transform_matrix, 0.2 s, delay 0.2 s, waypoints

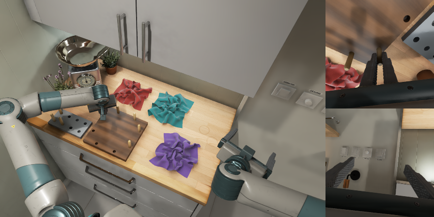R 517 -223 401, 85 -24 -47, 27 96 0, 128. L 600 459 59, 24 24 -94, -71 70 0, 13. Base. Camera 19 -74 1092, 57 20 -79, 41 -91 6
right matrix: -0.455 0.268 0.849 0.517 0.126 0.964 -0.236 -0.223 -0.881 0.000 -0.473 0.401; gripper: 0.128
left matrix: -0.662 -0.709 0.241 0.600 -0.666 0.705 0.245 0.459 -0.343 0.002 -0.939 0.059; gripper: 0.013
base: 0.000 0.000 0.000

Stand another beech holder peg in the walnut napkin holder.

right matrix: -0.455 0.268 0.849 0.517 0.128 0.963 -0.235 -0.223 -0.881 0.002 -0.473 0.401
left matrix: -0.661 -0.712 0.236 0.601 -0.669 0.702 0.245 0.459 -0.340 0.004 -0.940 0.057; gripper: 0.035
